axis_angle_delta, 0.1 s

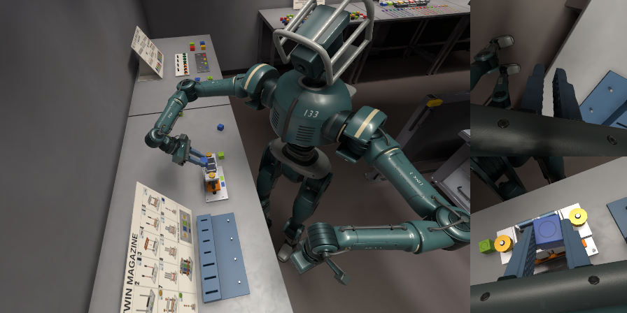R 372 -236 203, -55 53 -65, 69 73 0, 29. L 422 302 172, 0 2 -100, 94 -34 -1, 12. Base. Camera 719 309 919, -47 -48 -74, -70 72 -1

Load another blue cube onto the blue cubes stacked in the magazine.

right position: -1.6 1.8 -0.6; rotation: 0.07 0.01 1.00 7.5; gripper: 2.3
left position: 0.0 0.0 0.0
